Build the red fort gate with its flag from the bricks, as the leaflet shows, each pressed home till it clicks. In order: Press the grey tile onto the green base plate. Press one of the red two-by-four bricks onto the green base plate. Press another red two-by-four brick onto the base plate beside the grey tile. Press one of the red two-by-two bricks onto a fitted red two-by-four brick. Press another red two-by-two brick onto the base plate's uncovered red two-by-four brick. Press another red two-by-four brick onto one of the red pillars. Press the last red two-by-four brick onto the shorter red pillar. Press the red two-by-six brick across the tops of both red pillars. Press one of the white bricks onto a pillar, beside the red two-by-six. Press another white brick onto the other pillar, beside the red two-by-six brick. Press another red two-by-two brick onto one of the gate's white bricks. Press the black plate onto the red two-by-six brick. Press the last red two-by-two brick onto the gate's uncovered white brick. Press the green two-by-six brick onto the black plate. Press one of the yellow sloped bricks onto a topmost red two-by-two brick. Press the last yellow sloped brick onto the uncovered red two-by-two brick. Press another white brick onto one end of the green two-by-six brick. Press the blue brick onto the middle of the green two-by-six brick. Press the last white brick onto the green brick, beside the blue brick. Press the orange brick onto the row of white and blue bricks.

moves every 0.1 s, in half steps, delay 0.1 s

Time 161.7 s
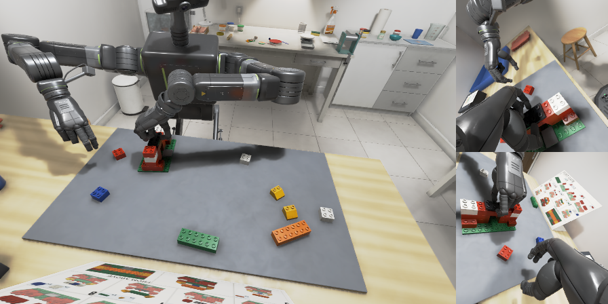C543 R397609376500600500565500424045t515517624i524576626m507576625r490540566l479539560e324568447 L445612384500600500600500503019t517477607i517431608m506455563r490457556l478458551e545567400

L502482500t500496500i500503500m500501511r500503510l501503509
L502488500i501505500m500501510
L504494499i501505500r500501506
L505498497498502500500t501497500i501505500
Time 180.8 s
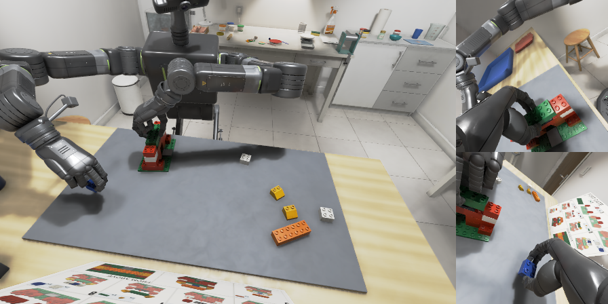C543 R416613339500600500592500460027t515526624i524568625m506568625r490542556l478542551e350568411 L445605385499600500600501505025t515473624i522433625m506433624r490457557l478458551e545563401

L502530500t505459480m500519492
L502532500
L502532500
hold
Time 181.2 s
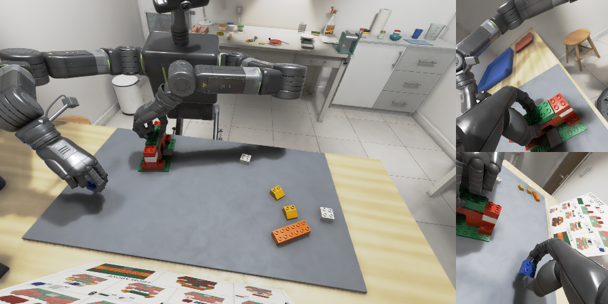C543 R416613339500600500592500460027t515526624i524568625m506568625r490542556l478542551e350568410 L445607385499600499600501505025t515473624i522434625m507433624r490457556l478458551e545564401

hold
L502530502
L502536502503500496500
L502536500503500494500
L500534500503502492500t504467488i499516495m499514495
L502522500t501488498i500506499m500505499
L504510503502500498500t499500500i500499500m500499500
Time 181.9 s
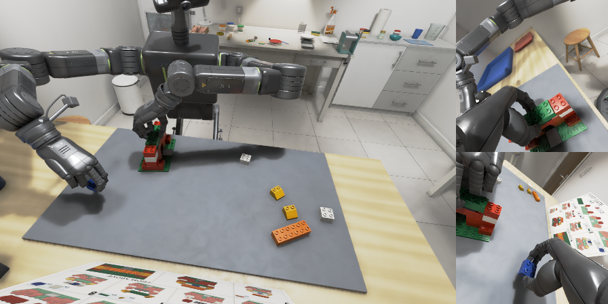C543 R416613340500600500592500460027t515526624i524568625m506568625r490542556l478542551e350568410 L445607385500600500600500505025t515474623i523434625m507434624r490457556l478458551e544564401

L504504503t500500499i499498500m500498500e506498503
Rt501512497r500501499 L504498503500500502500t500501499i499498500m500498500e506498503
Re500492502 L503492505t500501500i500498500m500498500e504498503
L503490505t500506500i500494500m500495500r500501501l500501501e502496502
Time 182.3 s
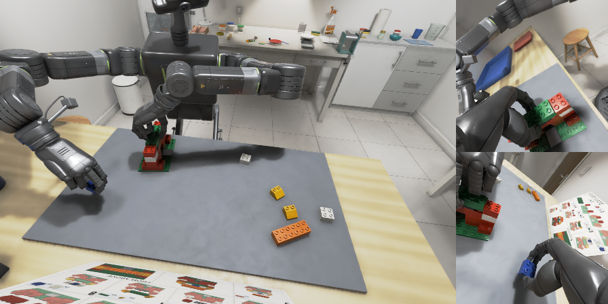C543 R416613339500600500592500460027t515526624i524568625m506568625r490542556l478542551e350568410 L445607384501600501600499505030t515476623i522431625m507431624r490457556l478458551e545563401

L501484504t500507501i501492501m500492501r500501502
L502476502i501494500m500494501r500502506l501502505
L500468502t500502501i501498500m500498501r500501504l501501504
L502462500
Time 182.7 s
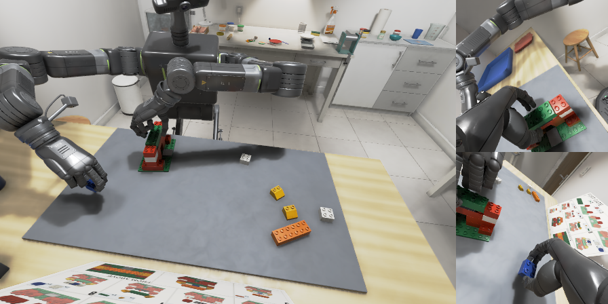C543 R416613339500600500592500460027t515526624i524568625m506568625r490543556l478542551e350567411 L445604385500600500600500505044t515483624i523424625m507424625r490458559l478460553e545562401

L512464498500498500500r500502503l500500502
L529466492500496500500r500502503
L555474482500492500500r500501503l500500502
L576482475500488500500l500500502e556504530
